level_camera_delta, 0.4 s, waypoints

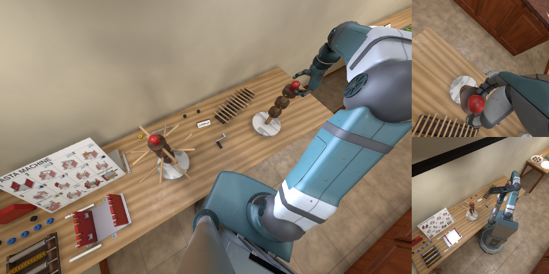R 433 501 515, -26 80 54, 35 60 -72, 50, tips 15 14 124, 24 79 125, 6 79 126. Base. Camera 1737, 0 90 43, 100 0 0

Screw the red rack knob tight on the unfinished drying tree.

R502500502500410500501t500500500i500501500m500500500 B500500500
